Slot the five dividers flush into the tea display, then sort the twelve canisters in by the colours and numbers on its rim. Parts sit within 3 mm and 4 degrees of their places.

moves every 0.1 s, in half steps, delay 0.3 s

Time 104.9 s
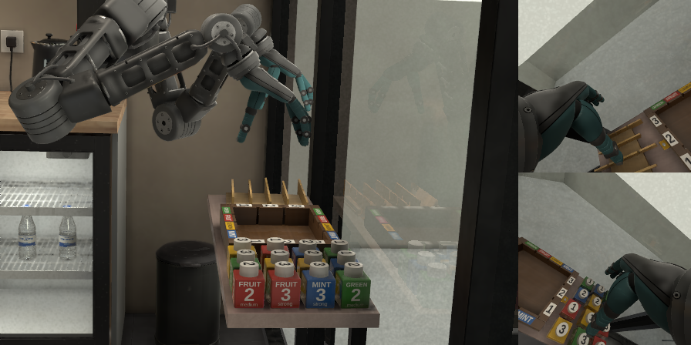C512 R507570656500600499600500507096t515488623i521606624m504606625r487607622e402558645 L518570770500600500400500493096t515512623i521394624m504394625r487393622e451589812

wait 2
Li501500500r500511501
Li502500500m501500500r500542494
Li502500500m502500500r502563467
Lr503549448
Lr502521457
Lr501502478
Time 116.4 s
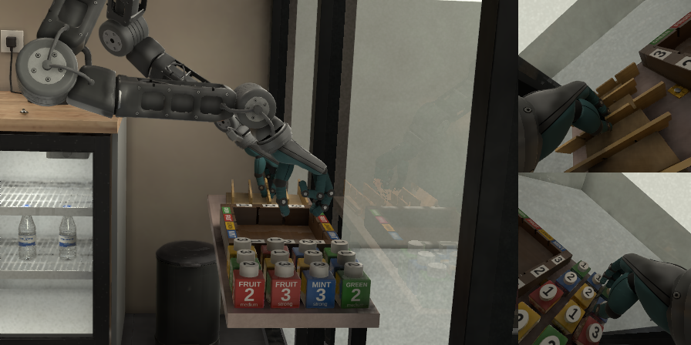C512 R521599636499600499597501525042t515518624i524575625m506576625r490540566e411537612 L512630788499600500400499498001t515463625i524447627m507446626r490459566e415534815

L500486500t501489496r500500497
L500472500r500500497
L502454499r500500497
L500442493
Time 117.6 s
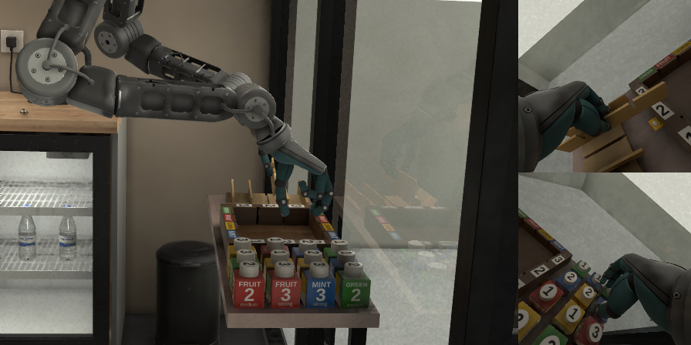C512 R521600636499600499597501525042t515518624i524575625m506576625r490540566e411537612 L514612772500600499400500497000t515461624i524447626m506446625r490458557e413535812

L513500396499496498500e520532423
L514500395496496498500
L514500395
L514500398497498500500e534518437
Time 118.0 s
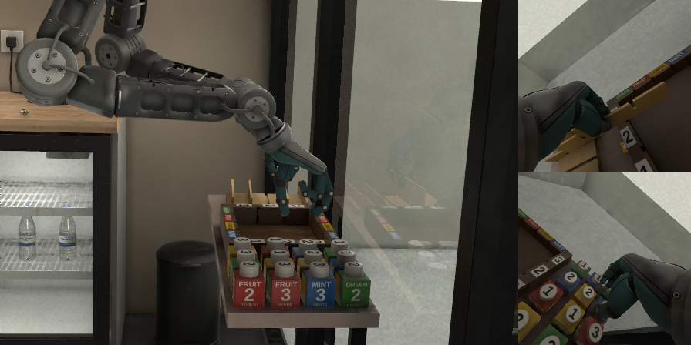C512 R521600636499600499597501525042t515518624i524575625m506576625r490540566e411537612 L518612746501600497400501495000t515461624i524447626m506446625r490458556e416544797

L513500403e553512468
L513502418499498498500e565506489
L509506440e554502494
L504510461497500500500e531502488
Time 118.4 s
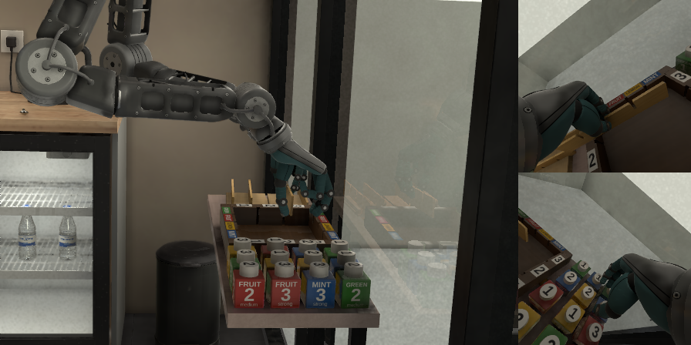C512 R521600636499600499597501525042t515518624i524575625m506576625r490540566e411537612 L521612723502600495400502493000t515461624i524447626m506446625r490458556e422549780

L501506480e510502490
Le503500498
hold
L501500502
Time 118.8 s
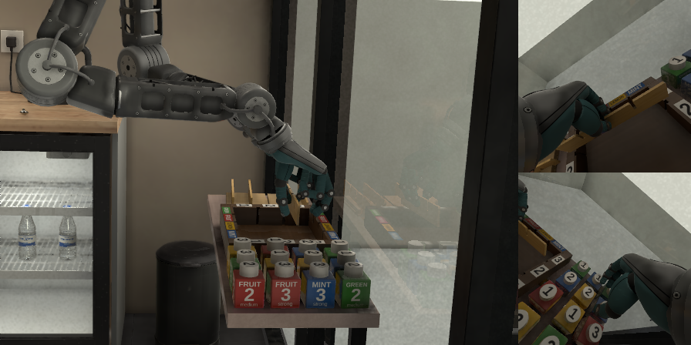C512 R521600636499600499597501525042t515518624i524575625m506576625r490540566e411538612 L522613711503600494400503493000t515461624i524447626m506446625r490458556e432550777

hold
L500500500
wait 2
L500504500502498499500
L500508500502494496500
L499508498502494496500
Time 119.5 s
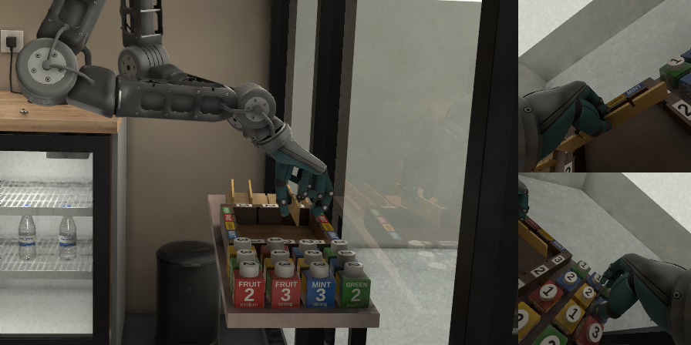C512 R521599636499600499597501525042t515518624i524575625m506576625r490540566e411537612 L523613711503600494400503493000t515461624i524447626m506446625r490458556e433550777

L499508498500494497500
L500508500
L500510500
L500512500
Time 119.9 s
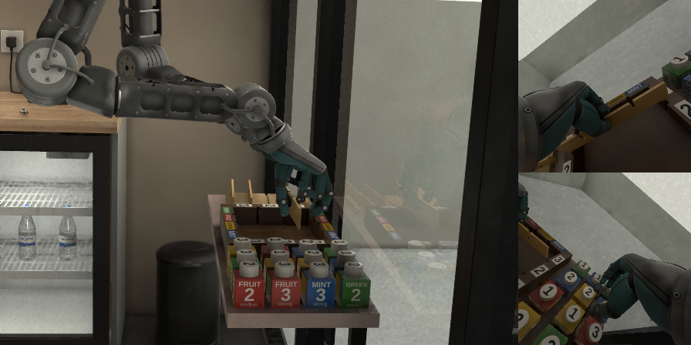C512 R521599636499600499597501525042t515518624i524575625m506576625r490540566e411537612 L523615710506600495401505489000t515461624i524447626m506446625r490458556e432550776

L500510500
L501510502
L501510502
hold
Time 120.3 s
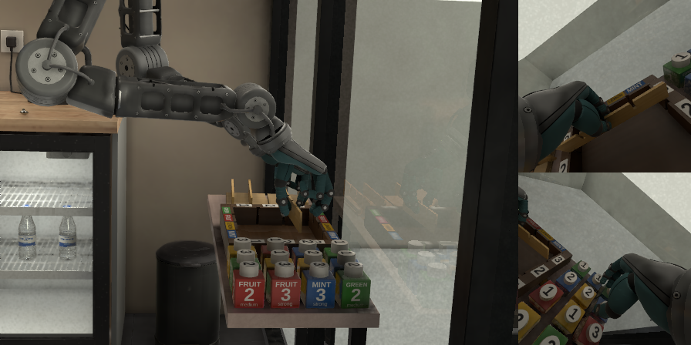C512 R521599636499600499597501525042t515518624i524575625m506576625r490540566e411537612 L523617710506600495401505488000t515461624i524447626m506446625r490458556e432550774

L498502501
hold
hold
hold
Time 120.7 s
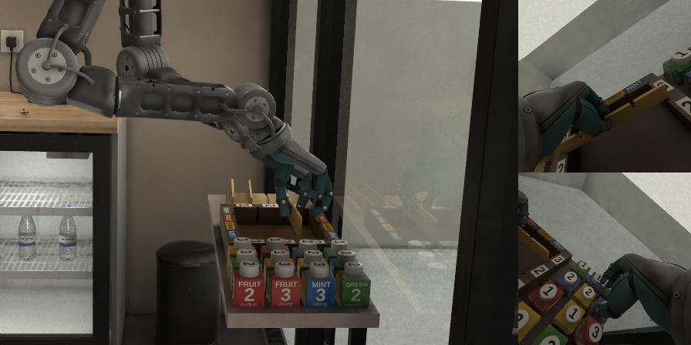C512 R521599636499600499597501525042t515518624i524575625m506576625r490540566e411537612 L523619711506600495401506488000t515461624i524447626m506446625r490458556e432550774

hold
hold
L501500502
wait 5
L500502500502500499500
L500506500
L499508498503500500500
L500508497506500501500
L502506499
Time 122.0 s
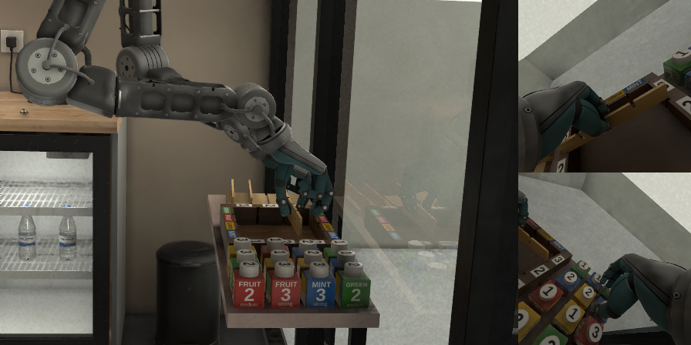C512 R521599636499600499597501525042t515518624i524575625m506576625r490540566e411537612 L523619711507600496401506488000t515461624i524447626m506446625r490458556e432550774

L500502500
hold
hold
hold
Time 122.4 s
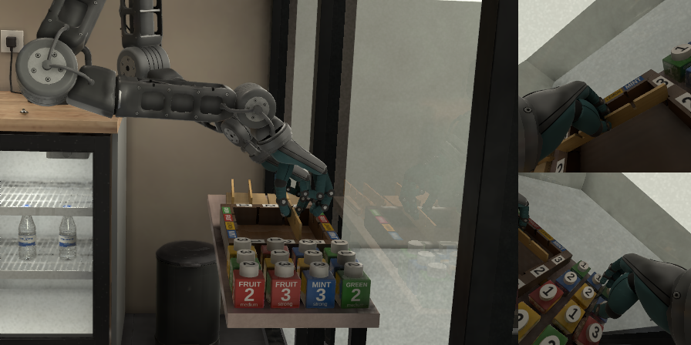C512 R521599636499600499597501525042t515518624i524575625m506576625r490540566e411537612 L523620710506600499401506488000t515461624i524447626m506446625r490458556e433551773

L500506500498500497500t503482493i497511495m500507496
L500514500t504474488i496515493m499511494
L497520500497500500500t504473488m499511494
L498522501499500498500r500499500
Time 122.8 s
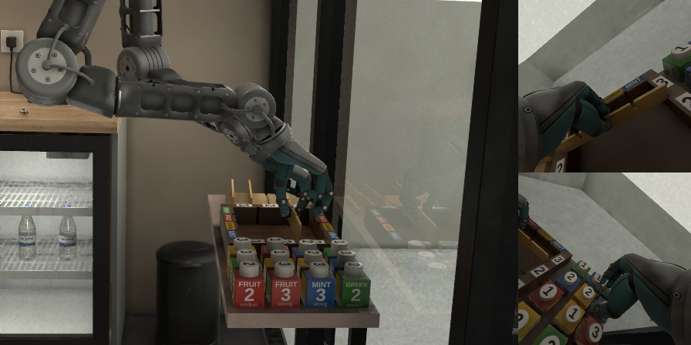C512 R521599636499600499597501525042t515518624i524575625m506576625r490540566e411537612 L523620710506600498401506488000t515461624i524447626m506446625r490458556e433551773

L500524503
L500524503
L500522503
L500520503
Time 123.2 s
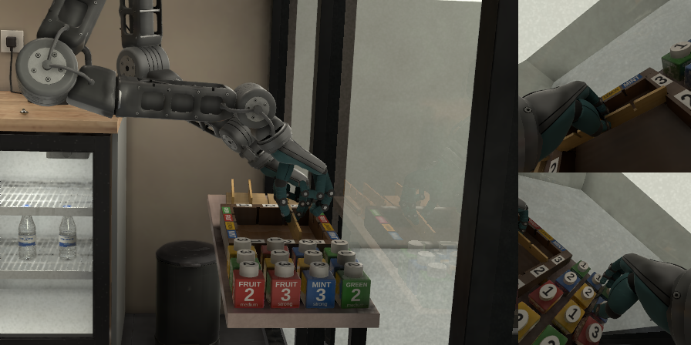C512 R521599636499600499597501525042t515518624i524575625m506576625r490540566e411537612 L523624710508600497401508488000t514460624i522447625m506447624r490457556e433551772

L500518503
L500514500
L500508500
hold
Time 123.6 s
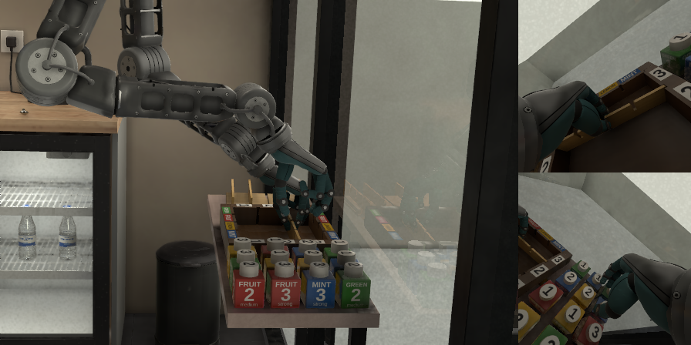C512 R521599636499600499597501525042t515518624i524575625m506576625r490540566e411537612 L523628710508600497401508489000t514460624i522447625m506447624r490457556e434551771

hold
L500504500t502487495i499508497m500506497
L500502500t501500500i500501500m500501500
Lt500502500i500498500m500498500
Lt500503500i500496500m500496500
Lt500508500i500490500m500490500r500501502
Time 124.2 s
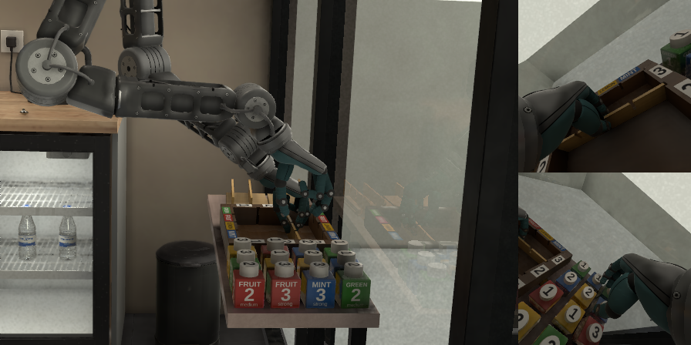C512 R521600636499600499597501525042t515518624i524575625m506576625r490540566e411537612 L523629710508600497401508488000t514461624i522447626m506446625r490457556e434551770

L499498498t501509500i500489500m500491500r500501505
Lt501506501i501493500r500501505
Lr500501505
L500490500i501500500m500500501r500501505
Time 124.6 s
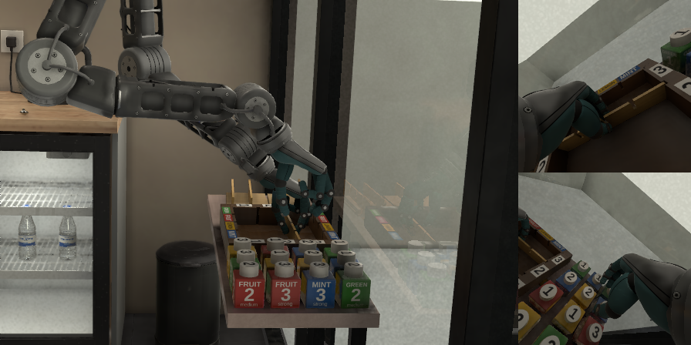C512 R521599636499600499597501525042t515518624i524575625m506576625r490540566e411537612 L523630710508600497401508488013t514467624i522440626m506439625r490457557e434551770

L500474500t500499500r500502504
L501458502e495500518
L502446506
L506452525
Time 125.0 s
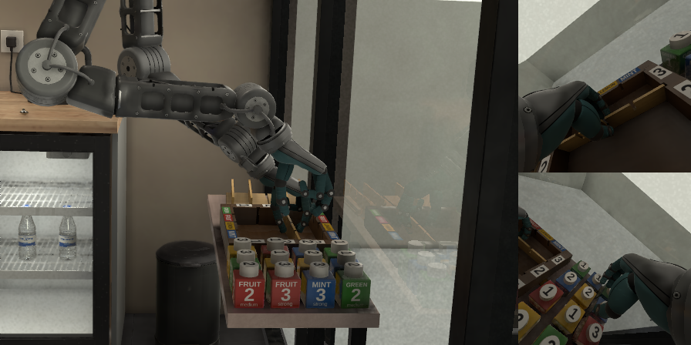C512 R521599636499600499597501525042t515518624i524575625m506576625r490540566e411537612 L523628710508600497401508488021t515471625i523435626m506435625r490459564e434551771

L509470555500502503500
L512486584501504504500
L515496599502504503500
L516500603501504502500e503480578
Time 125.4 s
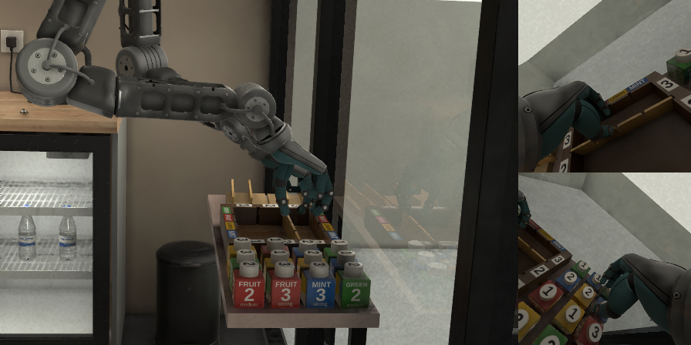C512 R521599636499600499597501525042t515518624i524575625m506576625r490540566e411538611 L523618714508600497401508489020t515471625i523435626m506436626r490460566e432551775

L517500605501504502500e506476579
L518498607502504503500e505474574
L517500605501504504500e506472571
L516500603e506468569
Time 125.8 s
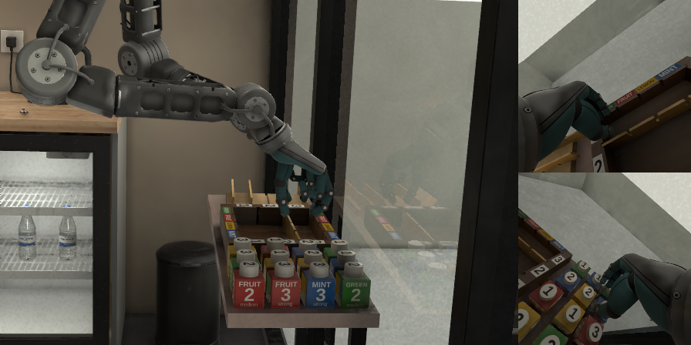C512 R521599636499600499597501525042t515518624i524575625m506576625r490540566e411537611 L526617736506600497400505492020t515471625i523435626m506436626r490460566e431548791

L517500605501504502500
L516500603502504503500
L517500605501504504500
L516502601
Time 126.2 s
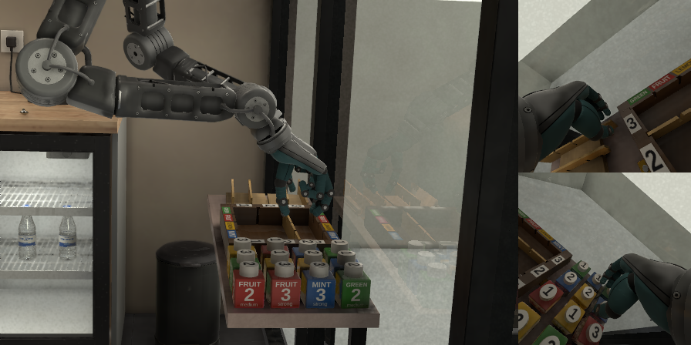C512 R521599636499600499597501525042t515518624i524575625m506576625r490540566e411538611 L530617759503600498400503494020t515471625i523435626m506436626r490460566e432541806

L515506592501502502500
L509514569502502503500
L506522540501502502500
L501522516
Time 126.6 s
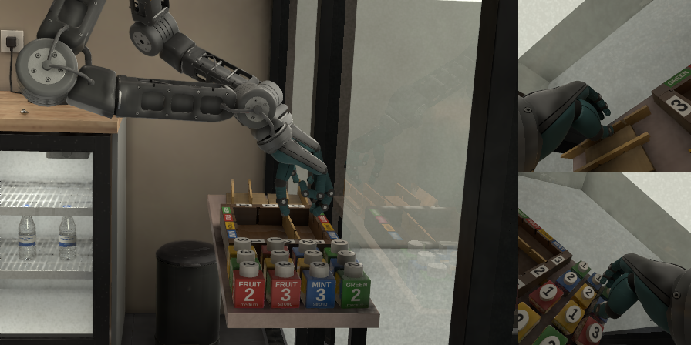C512 R521599636499600499597501525042t515518624i524575625m506576625r490540566e411538611 L533618781501600499400501497020t515471625i523435626m506436626r490460566e434533819

hold
L502502499
L502500499
hold
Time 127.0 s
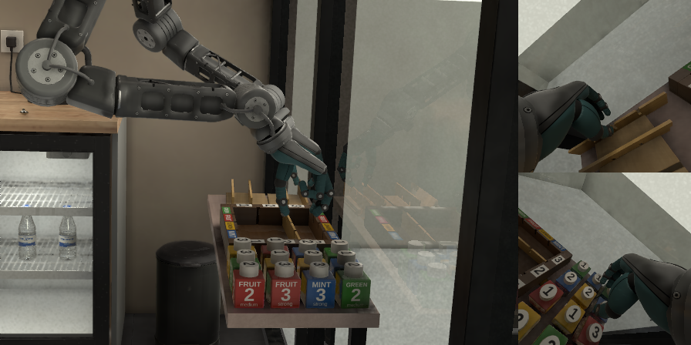C512 R521600636499600499597501525042t515518624i524575625m506576625r490540566e411538612 L534622789500600499400500498020t515471625i523435626m506436626r490460566e436530822

hold
L500516500
L500530500501502502500
L499536498
L500532500t500494500i500506500m500506500
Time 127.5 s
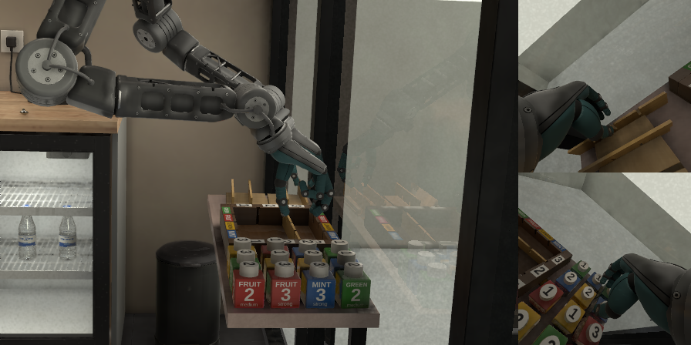C512 R521599636499600499597501525042t515518624i524575625m506576625r490540566e411538612 L535622789500600499400500498020t515471625i523435626m506436626r490460566e436531822

L498522501
L500510500t500494500i500506500m500506500
Lt500494500i500506500m500506500
Lt500494500i500506500m500506500
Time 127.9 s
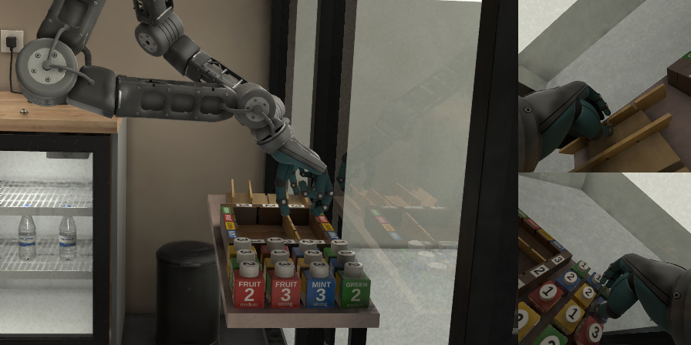C512 R521599636499600499597501525042t515518624i524575625m506576625r490540566e411538612 L535629789499600500400499499017t515469625i523437626m506437626r490460566e438533818

Lt500494499i500507499m500506499
Lt500496499i500502499m500502499
Lt501491497i499503499m500503498r500500499
Lt501487495i499504498m500505497r500500497
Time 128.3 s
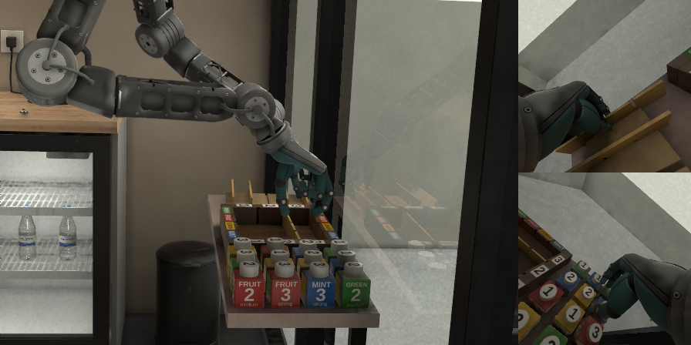C512 R521599636499600499597501525042t515518624i524575625m506576625r490540566e411538612 L535630789499600500400499499002t515462625i524445626m506445626r490460566e438534817

L500498500i499506497
L500486500m499506497r500500497
L500470500r500500497e497486519
L499452498i498505498e492478527
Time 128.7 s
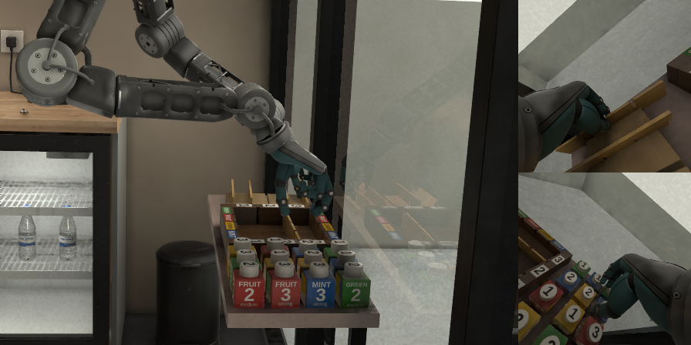C512 R521599636499600499597501525042t515518624i524575625m506576625r490540566e411538612 L535630789499600500400499499001t515461625i524445626m506446626r490460565e438534817

L496438491r500499497e488476528
L488438465e483486517
L478448437499498498500e478500500
L471468413m500506497r500499498
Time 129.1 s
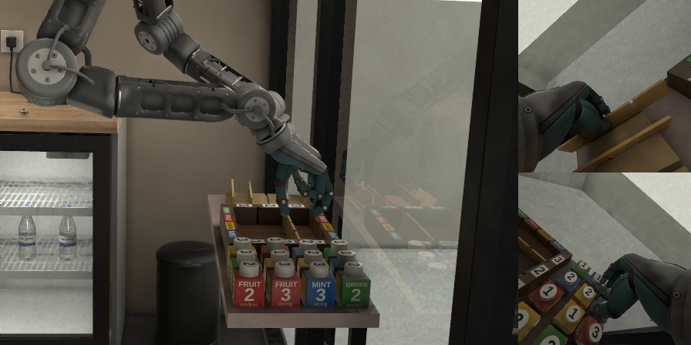C512 R521599636499600499597501525042t515518624i524575625m506576625r490540566e411538611 L534624789499600500400499499000t515461624i524446625m506446626r490460560e437531821

L465486400497498500500
L464496396497498500500
L464500396499498498500r500499499
L464500396498498497500
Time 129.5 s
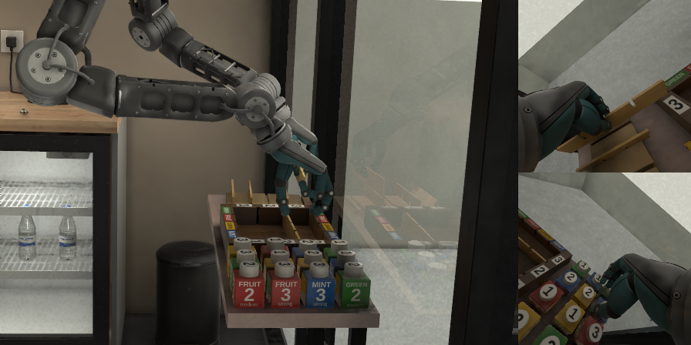C512 R521599636499600499597501525042t515518624i524575625m506576625r490540566e411537612 L530613777500600500400500498000t515461624i523446625m506446626r490459558e433531821

L464500396496498498500e486534444
L464500396497498500500e489530442
L465502398497498500500e487530436
L462502397497498500500e485526433
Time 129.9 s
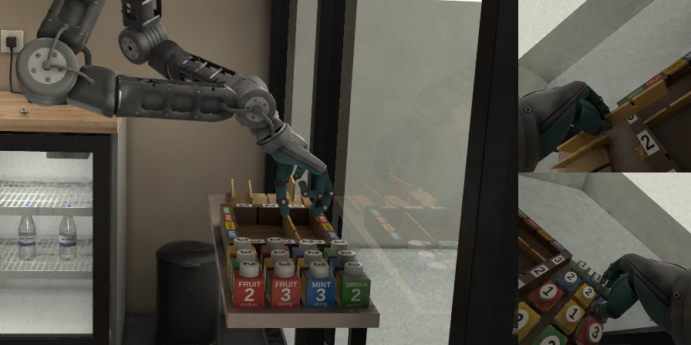C512 R521599636499600499597501525042t515518624i524575625m506576625r490540566e411537612 L523612756501600498400501497000t515461624i523446625m506446626r490458556e428539810

L464502399499498498500e485524430
L467502404499498498500e488520433
L471502413497498500500e491514438
L477506436e494508453
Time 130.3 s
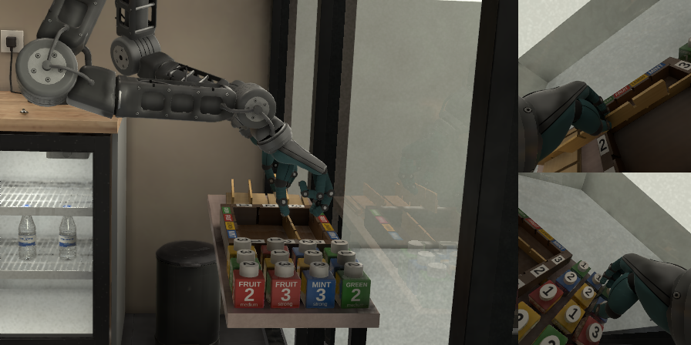C512 R521600636499600499597501525042t515518624i524575625m506576625r490540566e411538612 L515612734502600496400502495000t515461624i523446625m506446626r490457556e425546796

L483508458e497506471
L492506481
L498502494
hold
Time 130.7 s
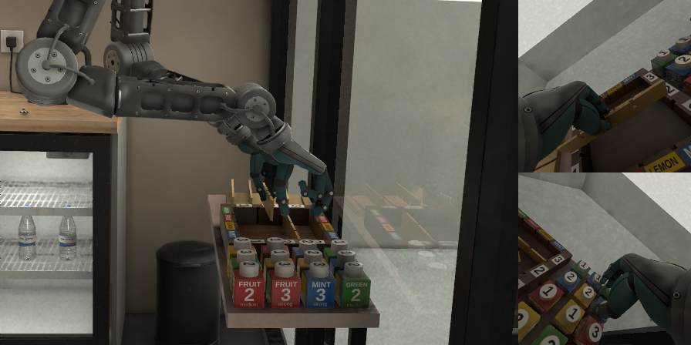C512 R521599636499600499597501525042t515518624i524575625m506576625r490540566e411537612 L508613712503600494400503493000t515461624i523446625m506446626r490457556e423549783

hold
hold
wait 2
L500506500503496498500
L499512498507492495500
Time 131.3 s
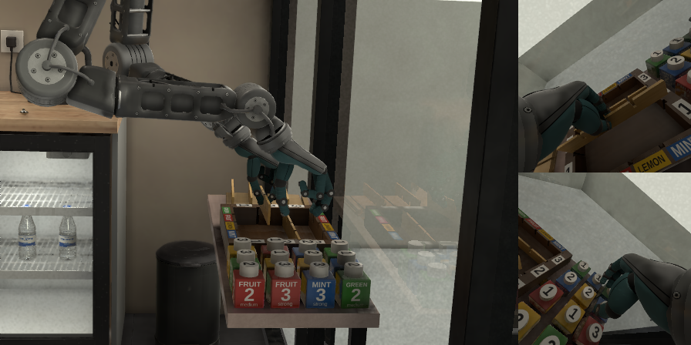C512 R521599636499600499597501525042t515518624i524575625m506576625r490540566e411538612 L507613710503600494400503493000t515461624i523446625m506446626r490457556e423549781

L498512497
L499510498
L501510502
L501510502
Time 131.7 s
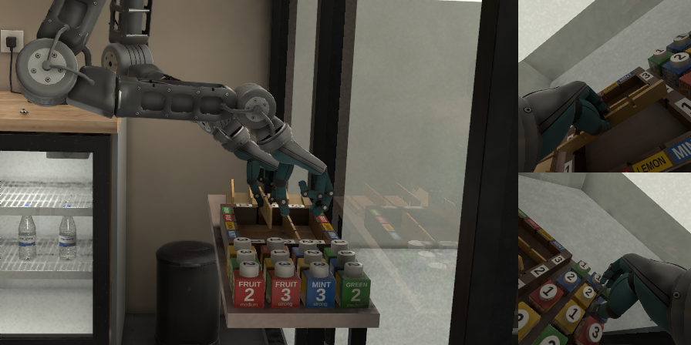C512 R521599636499600499597501525042t515518624i524575625m506576625r490540566e411538611 L507615709505600497401505490000t515461624i523446625m506446626r490457556e422550779

L500510500i499504499m499507496
L500510503
hold
hold
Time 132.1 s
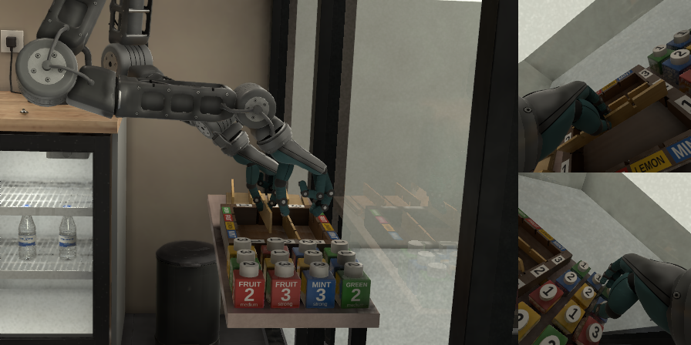C512 R521599636499600499597501525042t515518624i524575625m506576625r490540566e411538612 L507617710505600497401505490000t515461624i523446625m506446626r490457556e422550778

L500500500
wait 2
L500500500
L500502500
L499504498
L499504498503500500500
L500506497506500501500
L500508497
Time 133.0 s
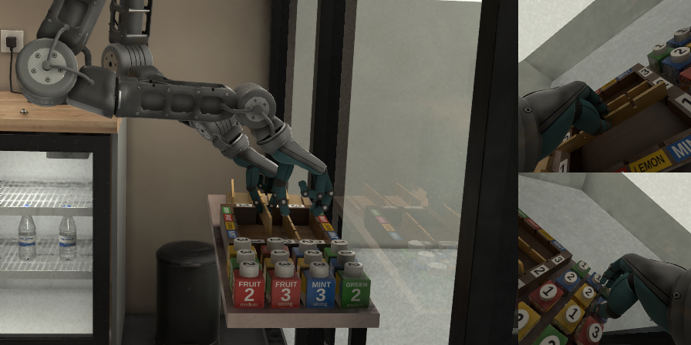C512 R521599636499600499597501525042t515518624i524575625m506576625r490540566e411538612 L507619710505600497401505490000t515461624i523446625m506446625r490457556e423550778

hold
hold
hold
hold
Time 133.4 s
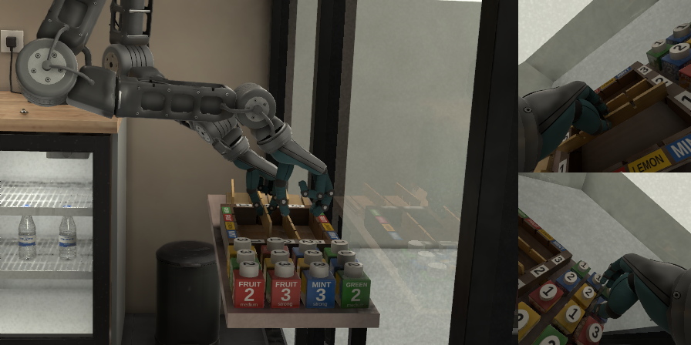C512 R521599636499600499597501525042t515518624i524575625m506576625r490540566e411538612 L507620709505600500401505490000t515461624i523446625m506446625r490457556e423550776

hold
L500508500498500501500t501482493i499508497m500510495
L500514500t503474488i498512495m499514493
L500520500497500500500t503473487m499514492
L500522500i497512495
L498524501
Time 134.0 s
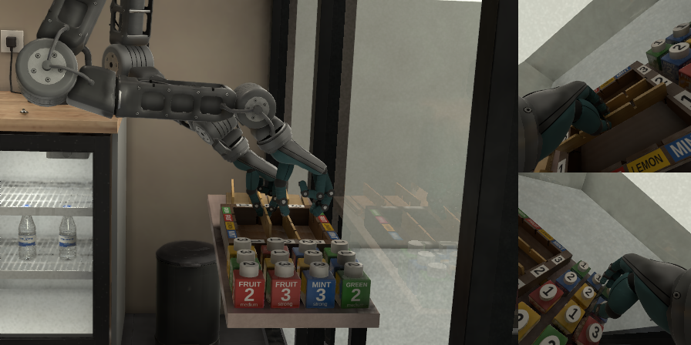C512 R521599636499600499597501525042t515518624i524575625m506576625r490540566e411538612 L507621709505600499401505490000t515460624i523446625m506446625r490457556e423550776

L498524501
L498522501
L501520502
L501516502
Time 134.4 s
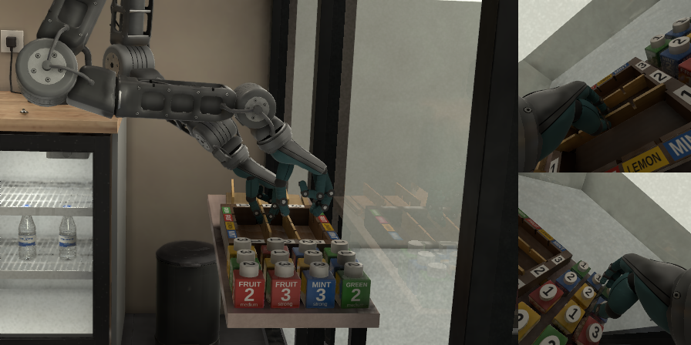C512 R521599636499600499597501525042t515518624i524575625m506576625r490540566e411538612 L507625709505600498401505490000t514460624i524447625m504446625r490457556e424550776

L500512500
L500508500
hold
hold
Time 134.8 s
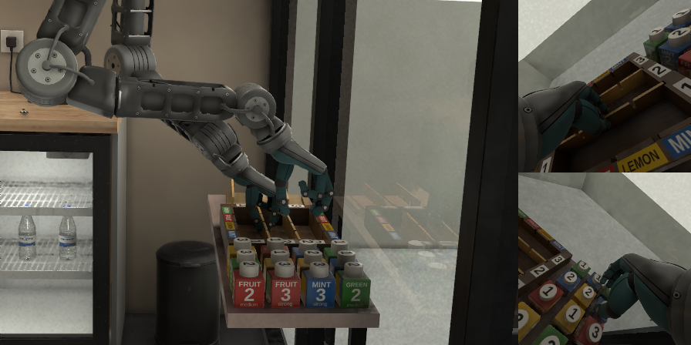C512 R521599636499600499597501525042t515518624i524575625m506576625r490540566e411538612 L507629709505600498401505490000t515460624i524447625m504446625r490457556e425550774

L498504501t501486495i498506498m501507497
L498502501t500499500i500500501m500501500
Lt500502500i500498500m499498500
Lt500504500i501495500m499496500
Lt500509500i500492499m500491500r500501502
Lt500509500i500490500m502490500r500501505
Lt501506500i500494500m502495500r500502506
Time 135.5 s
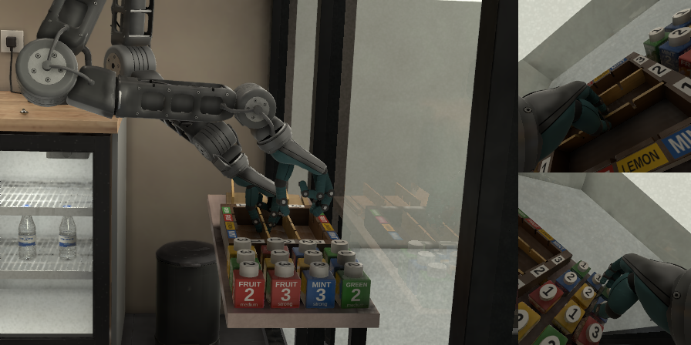C512 R521600636499600499597501525042t515518624i524575625m506576625r490540566e411538612 L507629709505600498401505490002t514462624i524445626m504445625r490457556e425550774

Lr500501506
L500498497m501500500r500501505
Lm501500500
hold
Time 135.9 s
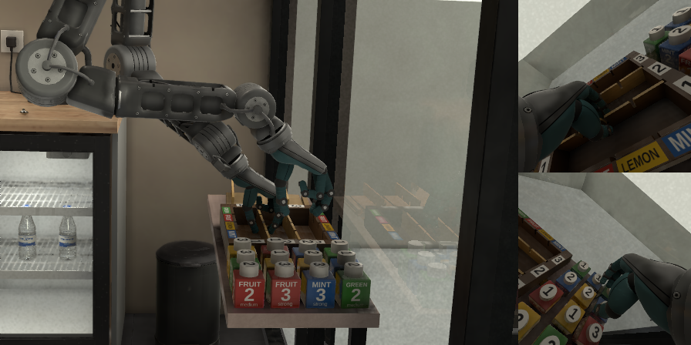C512 R521599636499600499597501525042t515518624i524575625m506576625r490540566e411538611 L507630709505600498401505490019t514470624i524436625m505436625r490458560e425550774

hold
L500482500
L500462500e498498514
L499450506
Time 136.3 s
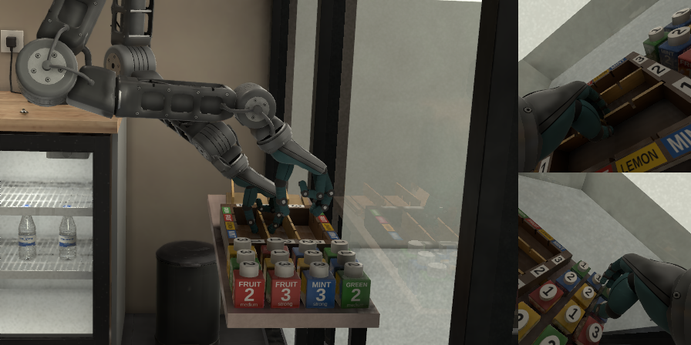C512 R521599636499600499597501525042t515518624i524575625m506576625r490540566e411538611 L507630709505600498401505490021t515471624i524435626m506436625r490460566e425550774

L499448516
L491462543501502502500
L483480573
L479494595501502502500
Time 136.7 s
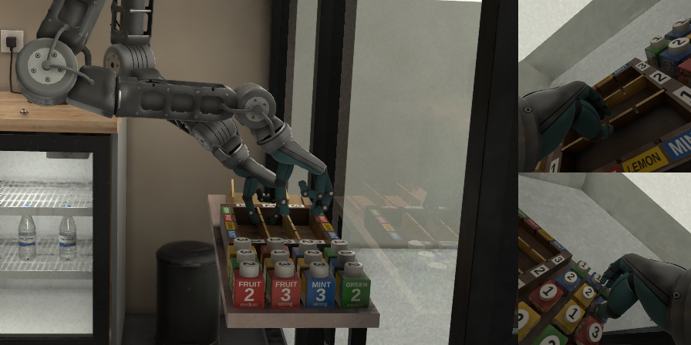C512 R521599636499600499597501525042t515518624i524575625m506576625r490540566e411537611 L507622709505600498401505490021t515471624i524435626m506436625r490460566e424550777

L476500602501504502500e477470589
L477500604501504502500e482462593
L478500605e481458589
L477500604500502503500
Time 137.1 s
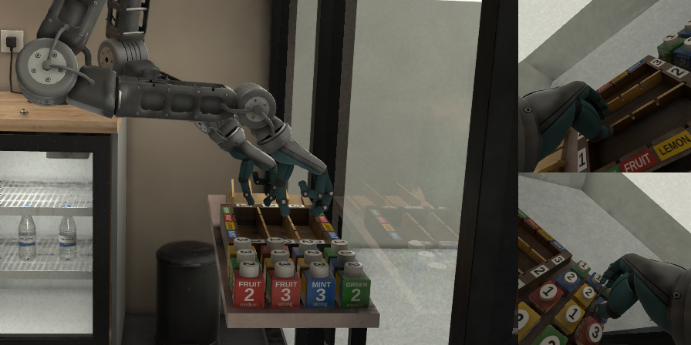C512 R521599636499600499597501525042t515518624i524575625m506576625r490540566e411538611 L504617724504600499400504492021t515471624i524435626m506436625r490460566e418547789

L477500604501504502500
L478500605501504502500
L477500604501504502500
L477500604501504502500
